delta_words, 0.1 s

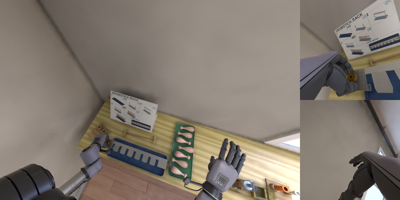R 296 524 78, 54 45 71, 25 -89 38, 96, tips 15 -12 123, 26 105 124, 5 106 125, -16 106 122, -40 102 103. L -306 845 185, 1 100 -1, 11 -1 -99, 31, tips 15 -24 124, 23 -70 125, 5 -70 126, -11 -40 66, -27 -37 59. Base. Camera 1043, 0 84 54, 100 0 0

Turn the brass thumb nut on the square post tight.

R right 0 tipaway 0i500500500r500500500 L away 1 ccw 27 open 1t500500500i500499500m500500500r500500500l500500499 B500500500
